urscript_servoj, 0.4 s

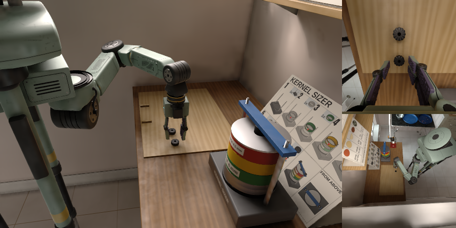R joints -57 99 77 136 74 93 -150, 540 -73 61, 0 0 -100, 93 -36 0, 46. Torso joints 578. Base. Camera 176 -667 593, 42 73 -54, 87 -49 1
servoj([-0.9868, 1.7276, 1.3383, 2.3763, 1.2973, 1.6167, -2.6219])
rq_move(158)
set_torso([0.578])
set_base([0.000, 0.000, 0.0000])

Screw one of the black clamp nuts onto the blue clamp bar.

servoj([-0.9851, 1.6990, 1.4232, 2.3967, 1.3790, 1.5754, -2.6296])
